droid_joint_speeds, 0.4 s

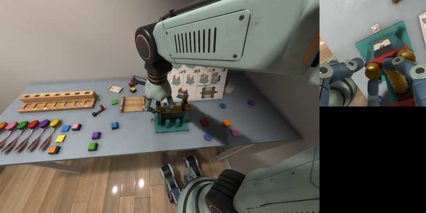R joints -20 -14 112 -5 70 93, 326 100 149, -1 -1 -100, 33 -95 1, 32, tips 0 -24 146, 21 12 146, -21 13 146. Torso joints 72. Base. Camera 76 185 507, 57 -20 -80, -34 -94 0

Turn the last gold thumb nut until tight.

[0.01, 0.00, 0.00, 0.01, 0.00, -0.43, 0.84, 0.000, 0.014, 0.000, -0.014, -0.005, 0.000, 0.014, -0.011, 0.001, 0.000, 0.000, 0.000, 0.000]
